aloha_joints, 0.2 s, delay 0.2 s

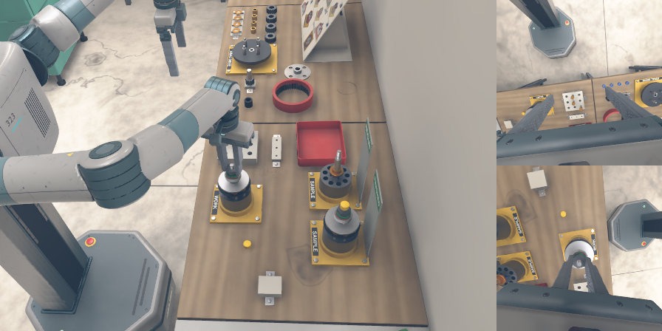R joints 107 14 -109 86 -73 76 -4, 637 -14 174, 0 0 -100, -95 31 0, 29. L joints 111 52 -81 119 -66 105 -109, 475 264 338, 0 0 -100, 0 100 0, 128. Torso joints 729. Base. Camera 783 -798 1094, -8 65 -76, 100 5 -6
[1.929, 0.909, -1.418, 2.082, -1.157, 1.831, -1.895, 1.00, 1.860, 0.236, -1.905, 1.506, -1.268, 1.330, -0.070, 0.23, 0.729, 0.000, 0.000, 0.000]

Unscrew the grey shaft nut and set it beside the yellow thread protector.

[1.930, 0.909, -1.418, 2.082, -1.156, 1.832, -1.895, 1.00, 1.805, 0.250, -1.818, 1.500, -1.328, 1.402, -1.033, 0.00, 0.728, 0.000, 0.000, 0.000]
